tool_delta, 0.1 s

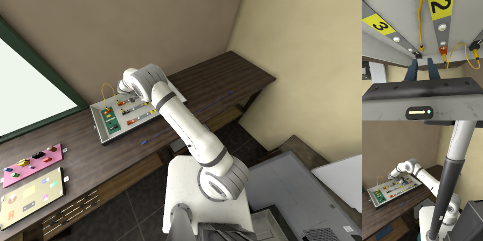R -160 625 580, 73 64 25, -32 -1 95, 23. Camera 686, 0 85 53, 100 0 0

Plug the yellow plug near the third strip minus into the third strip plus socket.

R502500502500499498500
